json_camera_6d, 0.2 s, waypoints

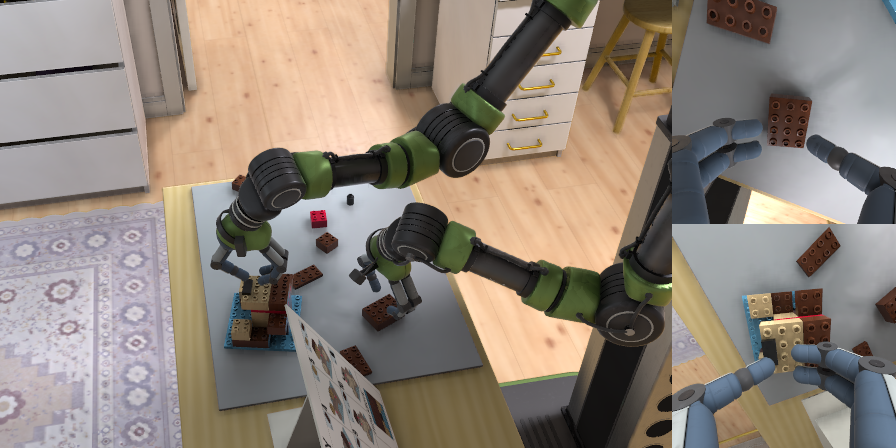R -140 96 1478, 9 73 68, 99 -3 -10, 15, tips 0 -17 130, 12 15 131, -12 15 131. L 90 138 1533, 0 73 68, -59 -55 59, 40, tips 0 30 130, 12 -28 131, -12 -28 131. Base. Camera 1200, 0 -73 -68
{"right": {"position": [-0.140, 0.096, 1.478], "rotation": [0.053, -0.686, 0.726, 0.994, -0.031, -0.102], "gripper": 0.015, "thumb": [0.000, -0.017, 0.130], "index": [0.012, 0.015, 0.131], "middle": [-0.012, 0.015, 0.131]}, "left": {"position": [0.090, 0.138, 1.533], "rotation": [-0.808, 0.402, -0.430, -0.589, -0.551, 0.591], "gripper": 0.040, "thumb": [0.000, 0.030, 0.130], "index": [0.012, -0.028, 0.131], "middle": [-0.012, -0.028, 0.131]}, "base": [0.000, 0.000, 0.000]}

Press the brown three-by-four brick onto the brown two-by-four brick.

{"right": {"position": [-0.140, 0.096, 1.478], "rotation": [0.052, -0.686, 0.726, 0.994, -0.032, -0.102], "gripper": 0.015, "thumb": [0.000, -0.017, 0.130], "index": [0.012, 0.015, 0.130], "middle": [-0.012, 0.015, 0.131]}, "left": {"position": [0.090, 0.138, 1.533], "rotation": [-0.809, 0.401, -0.430, -0.588, -0.552, 0.590], "gripper": 0.041, "thumb": [0.000, 0.030, 0.130], "index": [0.012, -0.029, 0.131], "middle": [-0.012, -0.029, 0.131]}, "base": [0.000, 0.000, 0.000]}
